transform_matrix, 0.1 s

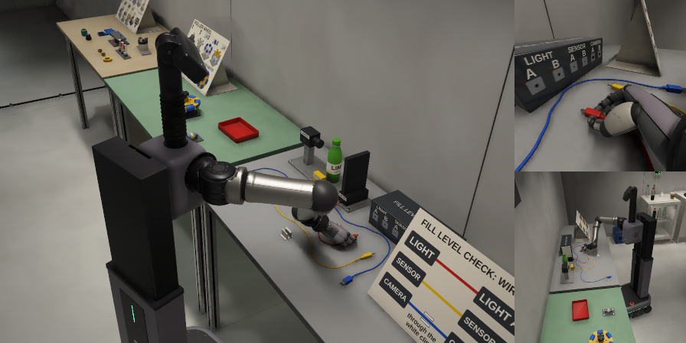R 488 -338 9, 73 -14 -67, -19 -98 0, 2, tips 14 30 102, 14 51 103, 5 36 59, -9 34 53. Base. Camera -745 -1107 1176, 60 59 -54, 70 -71 1
matrix: 0.660 -0.189 0.728 0.488 -0.127 -0.982 -0.139 -0.338 0.741 -0.001 -0.672 0.009; gripper: 0.002; thumb: 0.014 0.030 0.102; index: 0.014 0.051 0.103; middle: 0.005 0.036 0.059; ring: -0.009 0.034 0.053
base: 0.000 0.000 0.000

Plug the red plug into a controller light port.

matrix: 0.656 -0.218 0.722 0.497 -0.148 -0.976 -0.160 -0.338 0.740 -0.002 -0.673 0.027; gripper: 0.000; thumb: 0.015 0.042 0.098; index: 0.016 0.039 0.099; middle: 0.005 0.036 0.056; ring: -0.009 0.034 0.051
